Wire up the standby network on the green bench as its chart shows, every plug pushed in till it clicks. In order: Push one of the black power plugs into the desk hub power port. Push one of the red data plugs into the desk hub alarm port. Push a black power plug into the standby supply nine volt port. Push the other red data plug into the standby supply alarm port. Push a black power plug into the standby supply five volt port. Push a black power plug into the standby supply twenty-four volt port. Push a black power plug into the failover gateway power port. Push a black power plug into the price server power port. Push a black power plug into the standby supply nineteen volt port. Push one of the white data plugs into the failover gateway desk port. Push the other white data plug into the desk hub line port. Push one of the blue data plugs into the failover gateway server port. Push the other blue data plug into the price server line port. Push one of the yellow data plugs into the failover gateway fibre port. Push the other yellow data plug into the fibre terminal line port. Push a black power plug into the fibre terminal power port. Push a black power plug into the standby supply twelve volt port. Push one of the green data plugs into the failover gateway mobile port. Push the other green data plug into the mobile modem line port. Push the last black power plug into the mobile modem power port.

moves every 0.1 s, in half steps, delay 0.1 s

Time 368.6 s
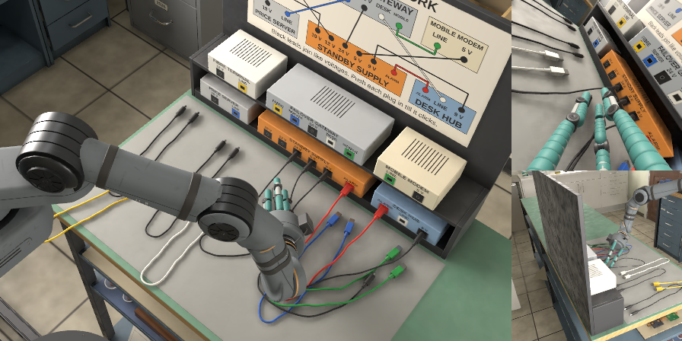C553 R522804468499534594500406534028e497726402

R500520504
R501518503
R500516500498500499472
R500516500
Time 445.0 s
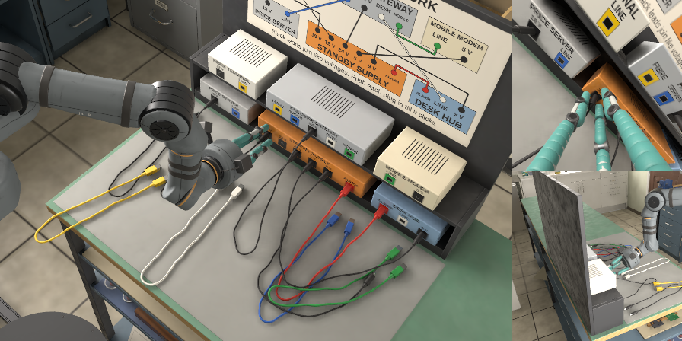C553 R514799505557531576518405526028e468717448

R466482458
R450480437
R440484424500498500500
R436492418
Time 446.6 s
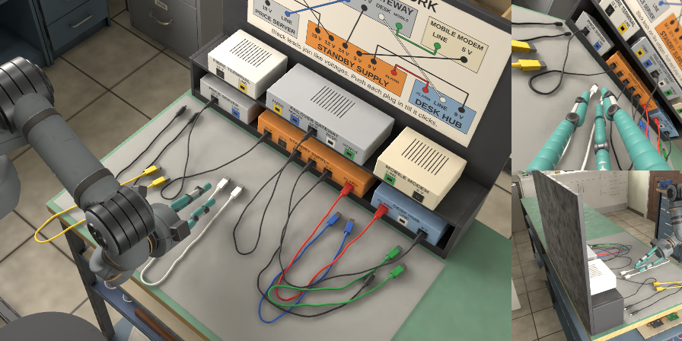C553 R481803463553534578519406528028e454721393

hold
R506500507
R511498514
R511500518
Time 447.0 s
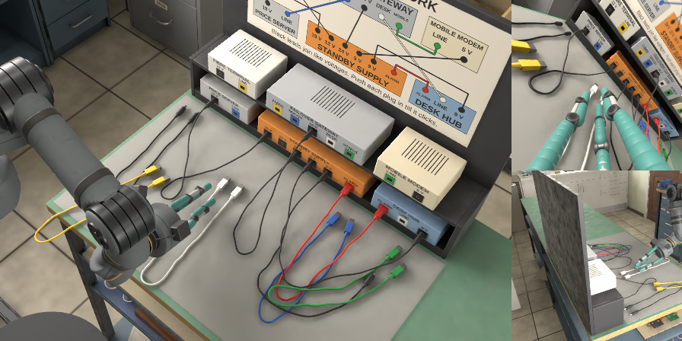C553 R482803463553534577519406528028e454721393

R511500518
R512500517
R511498518
R511498518
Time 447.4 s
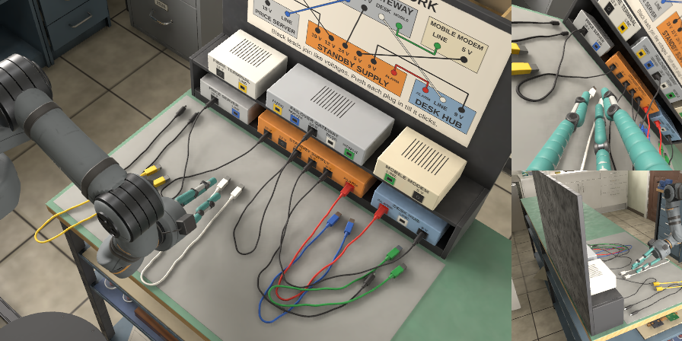C553 R484803467553534577519406528028e457720399

R514500517
R511500518
R511502518
R512504517500500500500
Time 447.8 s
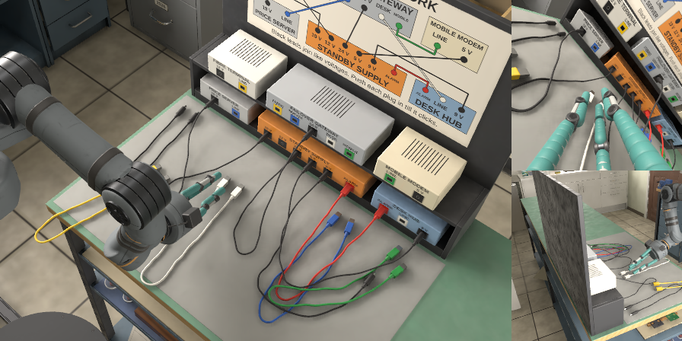C553 R487803471553534578519406528028e459719405

R510508516
R508514510
R506518507
R503520503
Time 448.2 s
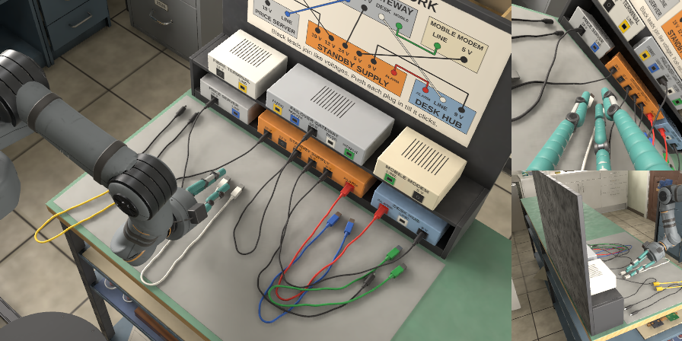C553 R489804474553534578519406528028e461721409

R503520503
R501518503
R500514500
R500514500499500502472
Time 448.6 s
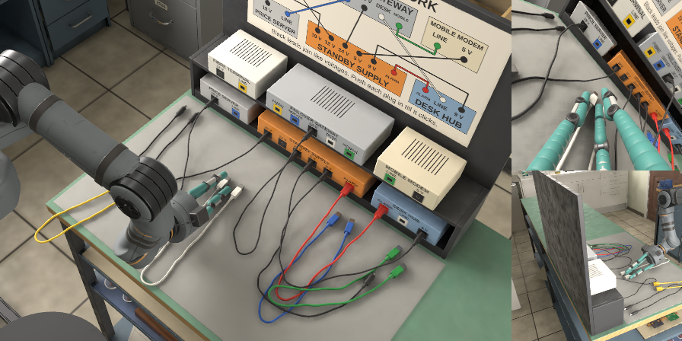C553 R490808475553534578519406528028e461725411

hold
hold
hold
hold
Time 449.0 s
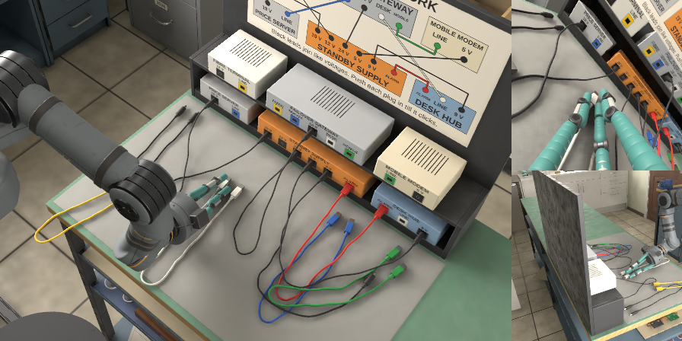C553 R490808474554533578518405527019e461726411

hold
hold
hold
hold
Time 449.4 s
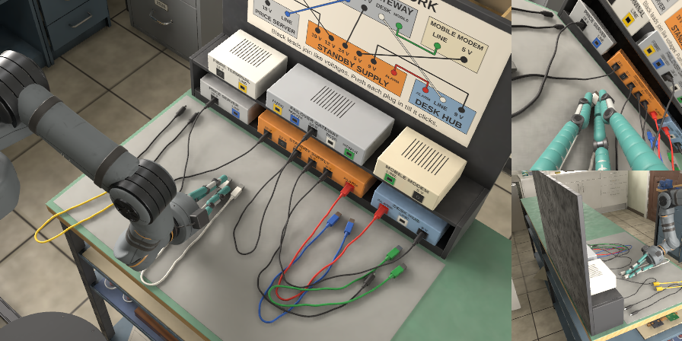C553 R490809475554533578519406527017e461726411

hold
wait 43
R496506505
R496498505
R496478505
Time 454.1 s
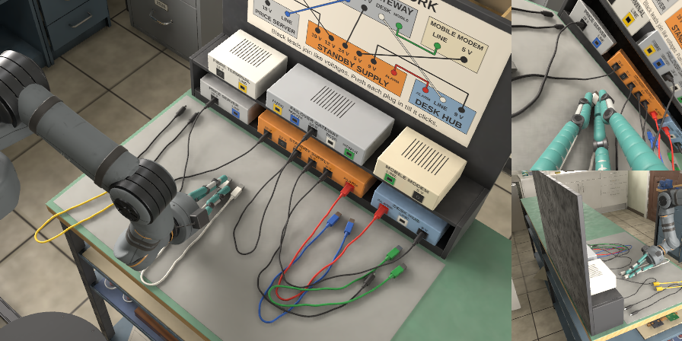C553 R490809475553534578519406528016e461725411

R499454502
R498446499
R498454499
R500474500
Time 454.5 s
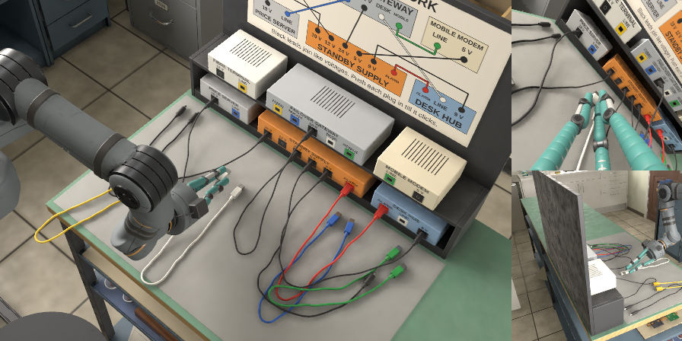C553 R489800475553535577520406529016e462717411

hold
hold
R500500500
hold
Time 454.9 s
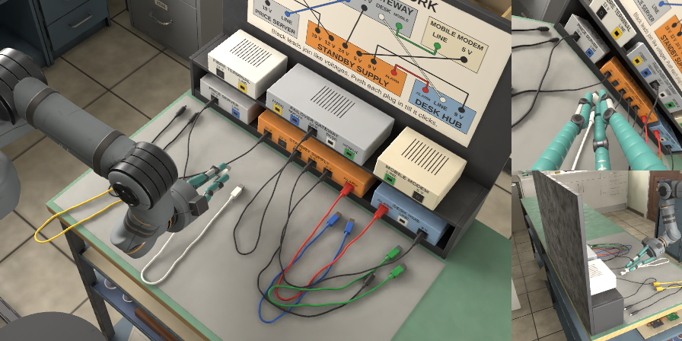C553 R490798475553534578520406528016e462714410

hold
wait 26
R512478499
R527456495500502500500
R540438494500502500500
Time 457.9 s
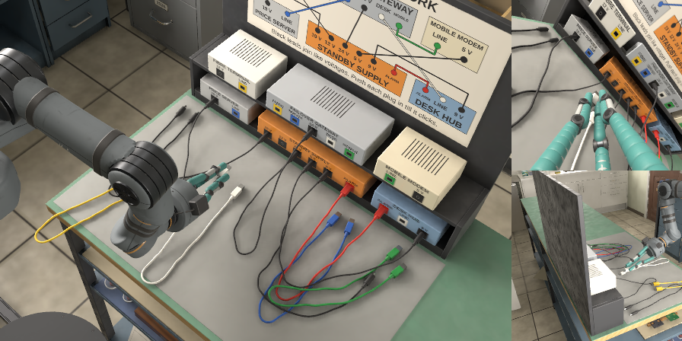C553 R491796475553534578520406528016e462712411

R550426492501502498500
R555420490501504498500
R558422489
R564432485501504498500
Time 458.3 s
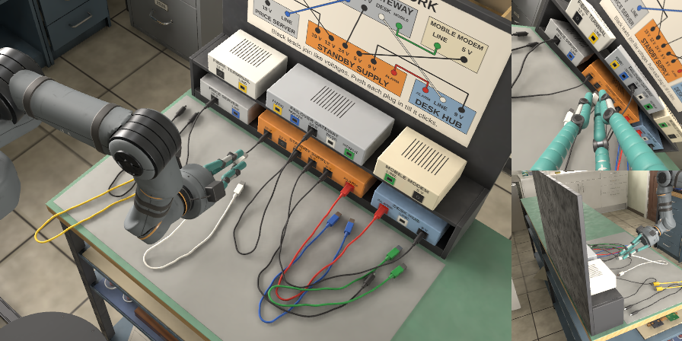C553 R501781473555535576520406528016e464695414

R575444480501504498500
R586460476503504499500
R590474475500504500500
R594482473500506500500
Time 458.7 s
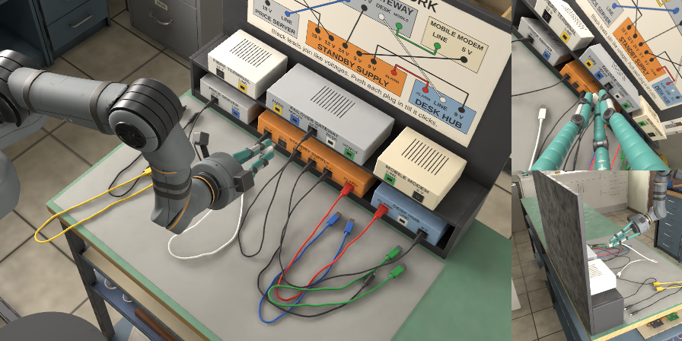C553 R519768468556534575521406527016e467684417

R592490476500506500500
R576516497501506498500
R558542518499506497500
R541540530
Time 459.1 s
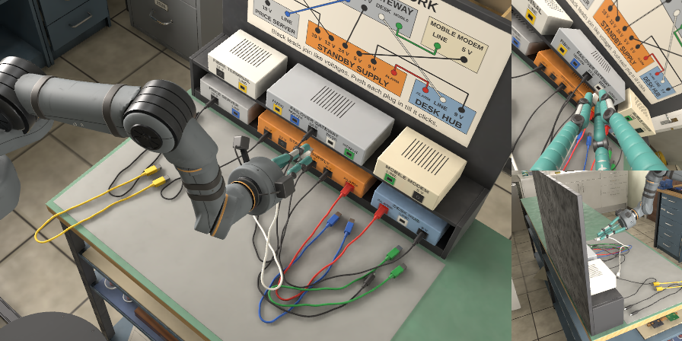C553 R537769466558534574521406526016e472690419

R528524530
R512510521
R503504508
hold
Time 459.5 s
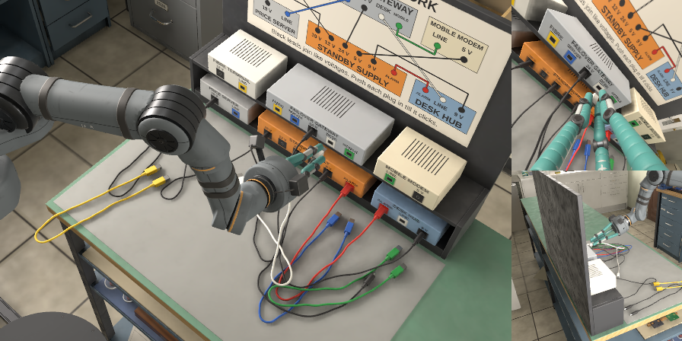C553 R542773471559534573521406526016e474694423

hold
hold
hold
hold
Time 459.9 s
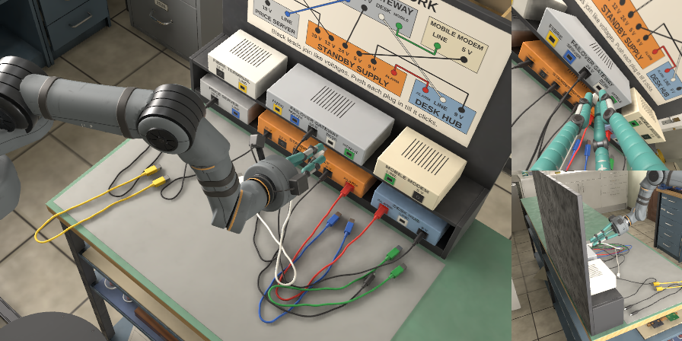C553 R542773471559534573521406526016e474694424

hold
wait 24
R508500510499500502500
R516498518497500503500
R516500518
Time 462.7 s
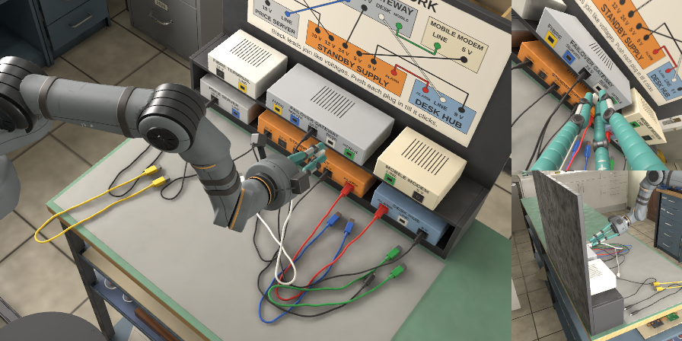C553 R543773472559535573522406527016e474694424

R511500514
R508500510
R507500510
R507500510
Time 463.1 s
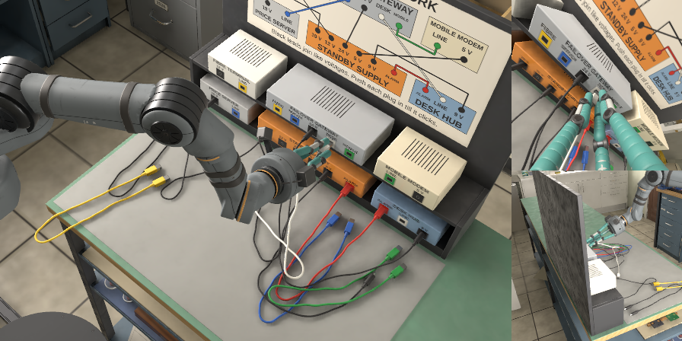C553 R546773475559536572522407528017e475694427

R510500511
R511500514
R513500515
R515500516
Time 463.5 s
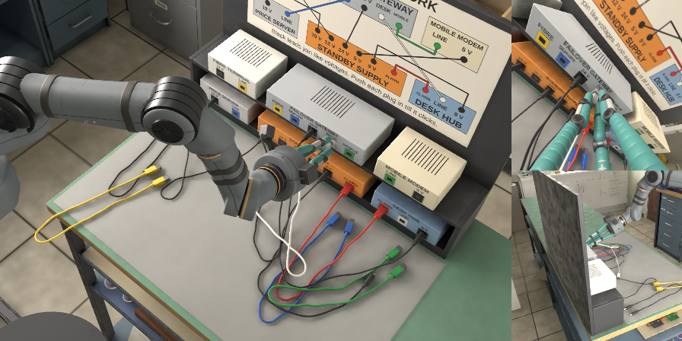C553 R546773476559536572523407528016e475694428

R516500518
R517500521
R518500519
R516500518
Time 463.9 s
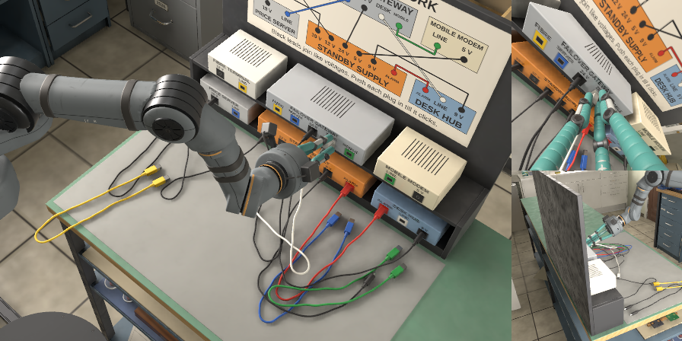C553 R547773477559537572523407529016e475694430

hold
hold
hold
R508500510
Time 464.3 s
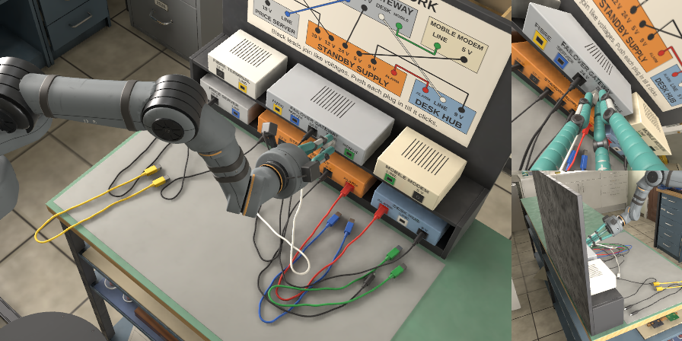C553 R547773477558537572524407529016e475694430

R505500504
R500500500
R497500497
Re508498493
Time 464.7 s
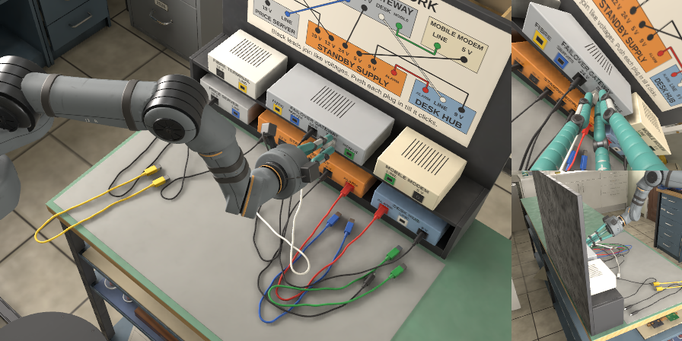C553 R547773477559536572523407528016e475694429

hold
hold
hold
hold
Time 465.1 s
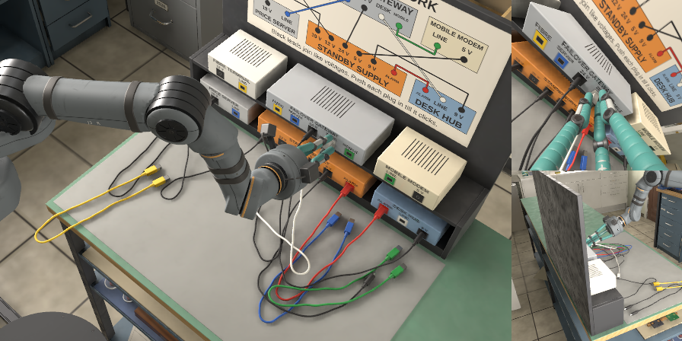C553 R547773477559536572522407528016e476694429

hold
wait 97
R497500497500500500512
hold
hold
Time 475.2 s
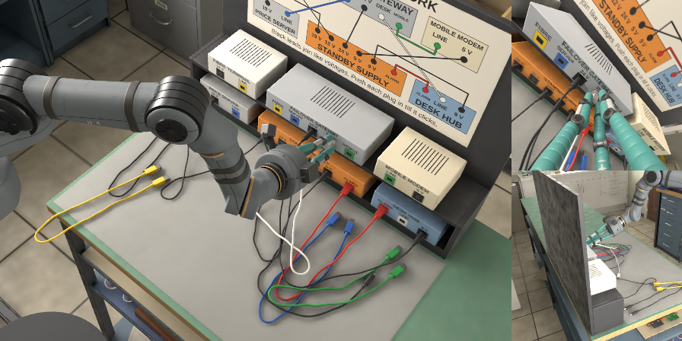C553 R547773477559536572522407528018e476694429

hold
R499498497
R486490483
R471482463500498500500
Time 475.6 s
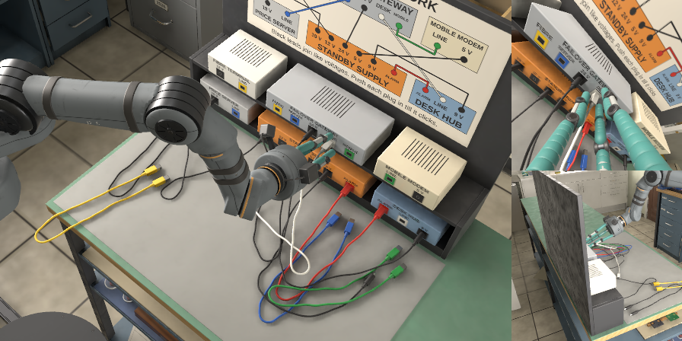C553 R547773477559536572522407528029e476694428

R454472446500492500500
R442466440502484501500
R424482454502474501500
R410506476502468501500
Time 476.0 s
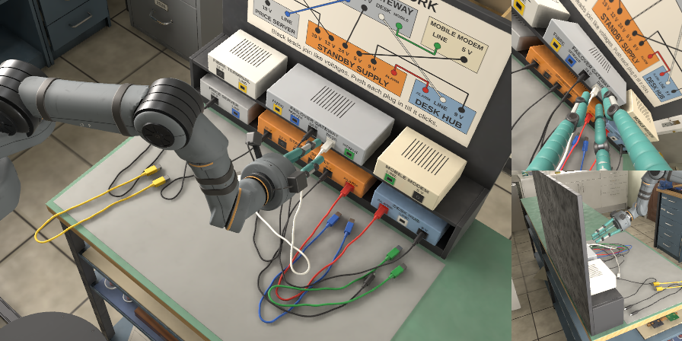C553 R536767465554536576520407529029e472686415

R400524494502466501500
R399532500502466501500
R403540502502464501500
R410548500502464501500
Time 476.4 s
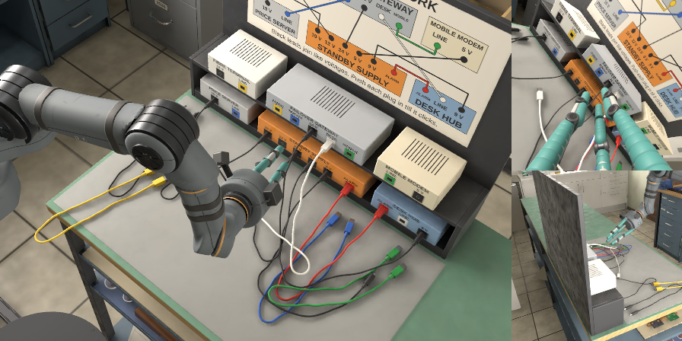C553 R515772464535535587513406533029e472690406

R434568500500464500500
R458586501500464500500
R479598502500466500500
R494596499500474500500
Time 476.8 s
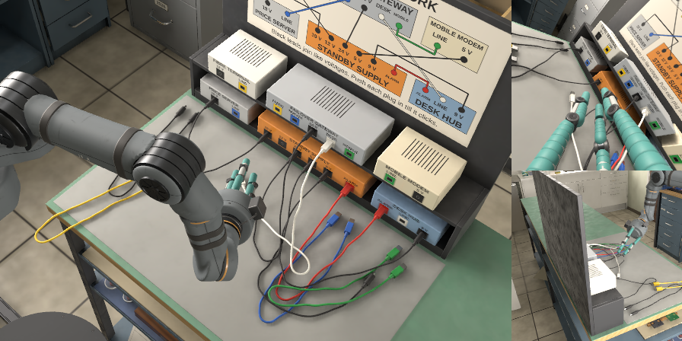C553 R502787464511534593504406534029e476709403

R498576499500486500500
R498554499
R500530500
R502514501
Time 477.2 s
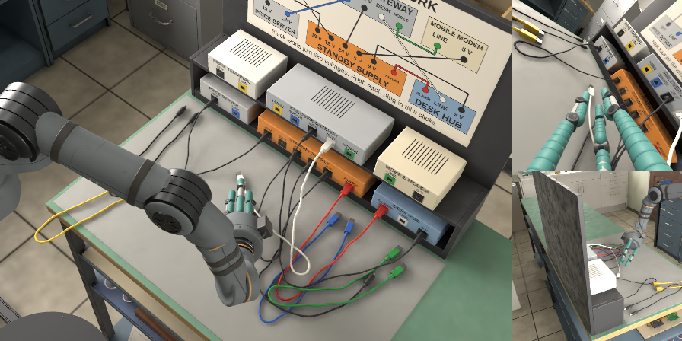C553 R502801464501533594501406533029e476723403

hold
hold
hold
hold
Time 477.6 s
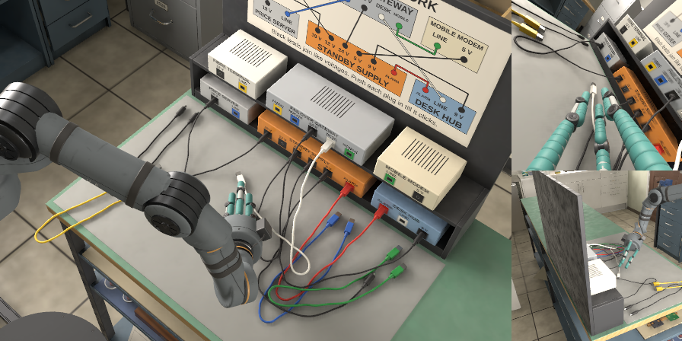C553 R502803464502534594501406534029e475724403

R501500507500500500507
R501498516
R501498522
R503500523
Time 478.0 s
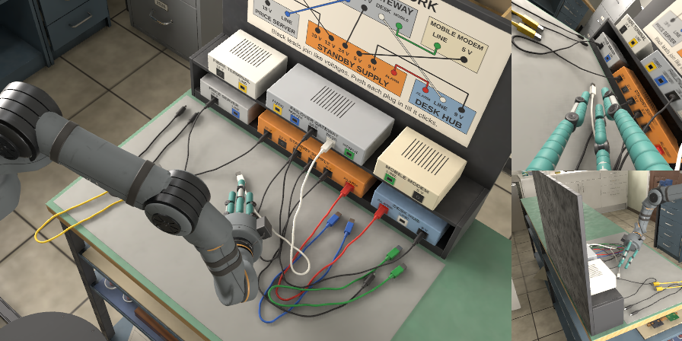C553 R502802466502534594501406534036e476724406

R503500523
R501498522
R501498522
R502500521
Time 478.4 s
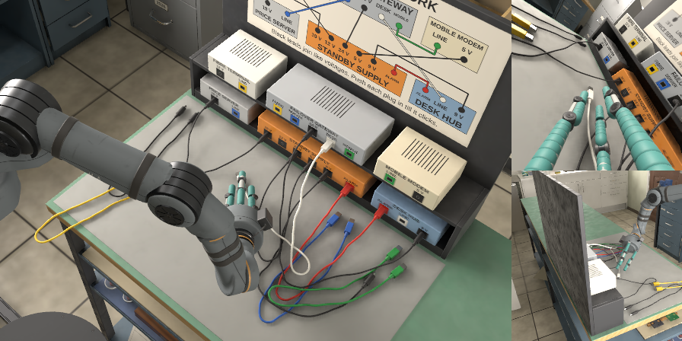C553 R502802471502534594501406534036e476724409

R502500521
R502500521
R502504521
R501508518
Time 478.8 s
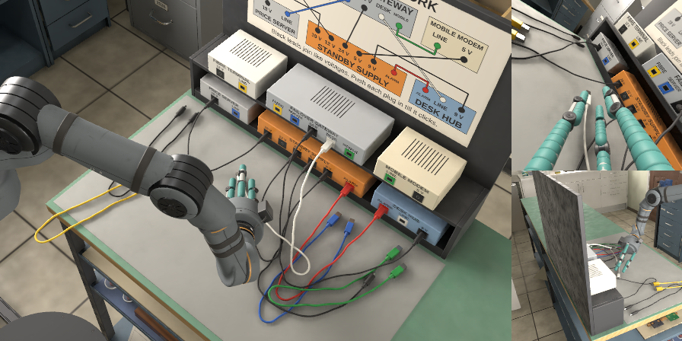C553 R503802476502534594501406534036e477724413

R500514515
R501518512
R501520507
R501520503498500499500
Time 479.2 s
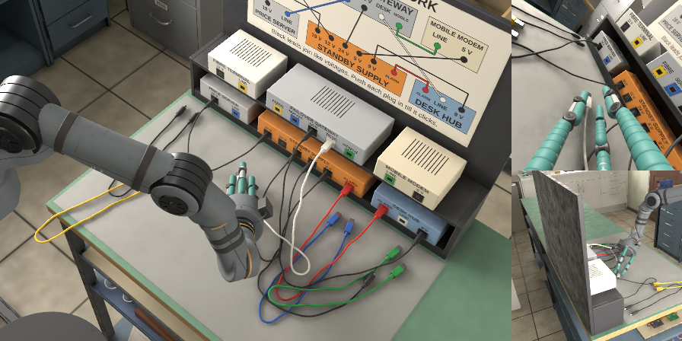C553 R503805479502534594501406534036e476726415

R500516500
R500512500
R498514499
R497518501497500501465
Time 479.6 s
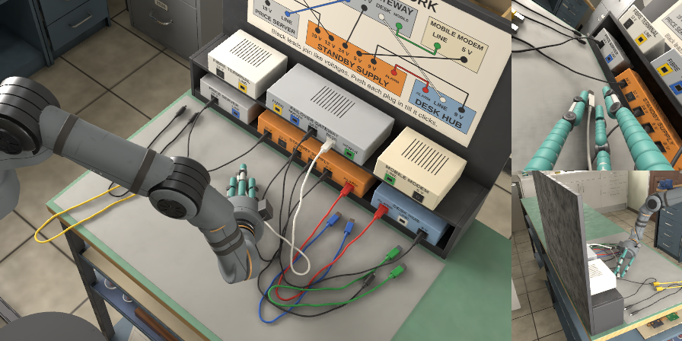C553 R503807479502533594501406533035e475730415

hold
hold
hold
hold
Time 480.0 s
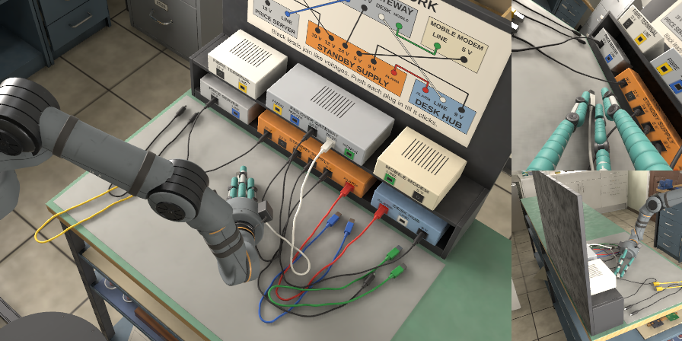C553 R503808479502533594501406533020e475731415

R495510502
hold
hold
hold
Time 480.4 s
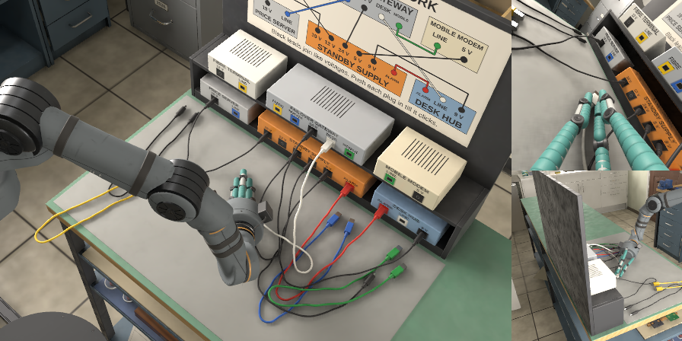C553 R503808479503533594501406533017e475731415

hold
hold
hold
hold
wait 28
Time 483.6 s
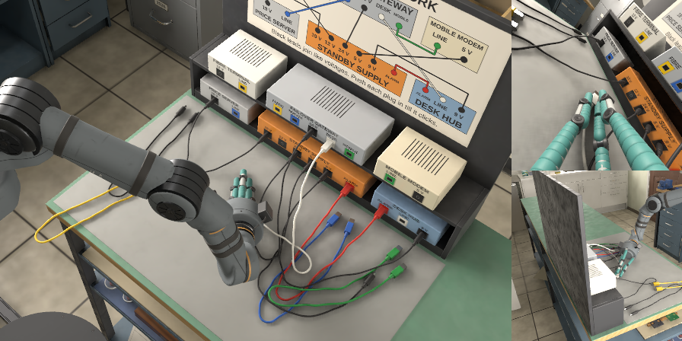C553 R503809479503533594501406533016e475731415

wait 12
R495506502
R495500502
R495478502
R497454503
R497446501
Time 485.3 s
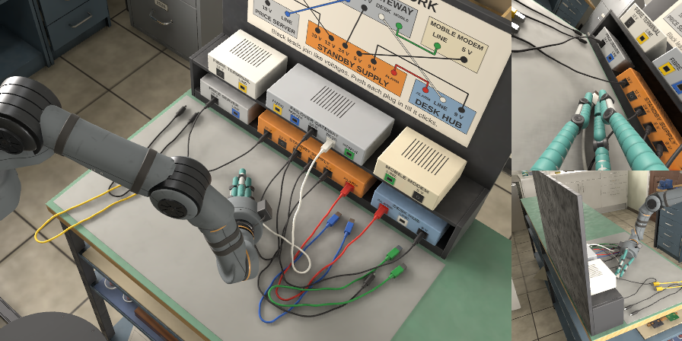C553 R502807479502535594501406535016e476728415

R497452501
R500472500
hold
R500500500
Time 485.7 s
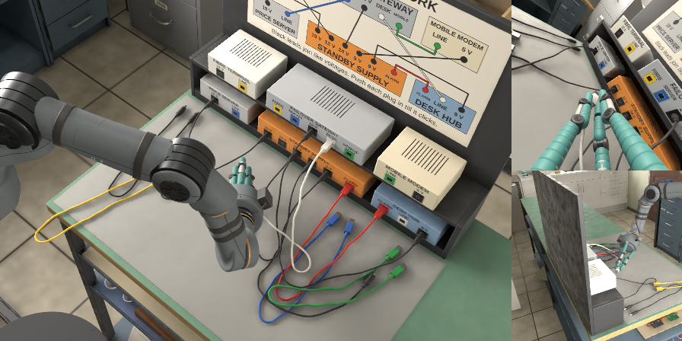C553 R502797479502535594501406535016e478717416

hold
hold
hold
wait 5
R500478500
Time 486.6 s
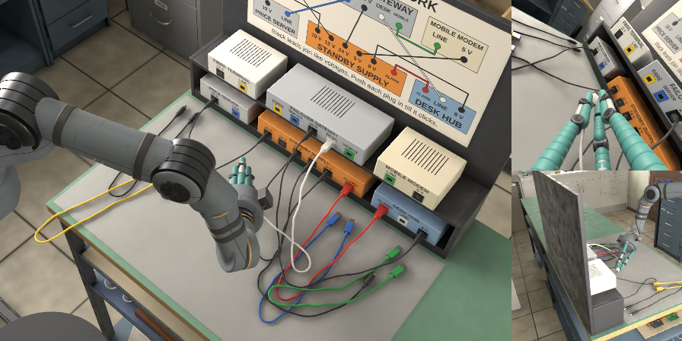C553 R502797479502535594501406535016e478717415

R500452500
R500428500
R497416501
R497414501
